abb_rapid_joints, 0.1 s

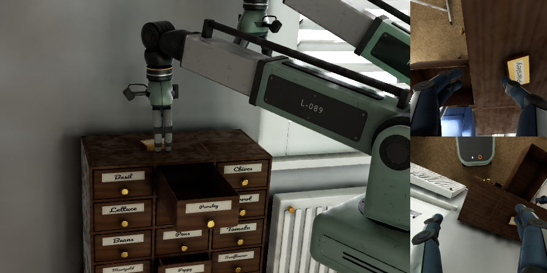R joints -20 115 176 0 -115 -70, 558 13 1219, 0 0 -100, 0 100 0, 126, tips 0 -75 146, 12 74 147, -12 74 147. L joints 8 100 167 3 -101 139, 620 238 1065, -2 -5 -100, 84 -55 1, 71, tips 0 50 146, 12 -38 147, -12 -38 147. Torso joints 703. Camera -309 994 1471, 68 -66 -31, -68 -73 5
T_ROB_R: MoveAbsJ [-19.8,115.0,175.5,-0.1,-115.0,-70.1], vmax, fine, tool0;
T_ROB_R: g_MoveTo 126.1;
T_ROB_R: Set_thumb [0.0,-74.9,145.6];
T_ROB_R: Set_index [11.5,73.6,146.7];
T_ROB_R: Set_middle [-11.5,73.6,146.7];
T_ROB_L: MoveAbsJ [7.8,99.5,167.1,2.6,-100.8,139.4], vmax, fine, tool0;
T_ROB_L: g_MoveTo 70.6;
T_ROB_L: Set_thumb [0.0,49.6,145.8];
T_ROB_L: Set_index [11.5,-38.1,146.9];
T_ROB_L: Set_middle [-11.5,-38.1,146.9];
Set_torso [702.8];

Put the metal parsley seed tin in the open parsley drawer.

T_ROB_L: MoveAbsJ [4.7,99.7,203.5,1.3,-100.0,153.3], vmax, fine, tool0;
T_ROB_L: g_MoveTo 59.2;
T_ROB_L: Set_thumb [0.0,40.3,146.1];
T_ROB_L: Set_index [11.5,-34.9,146.4];
T_ROB_L: Set_middle [-11.5,-34.9,146.4];
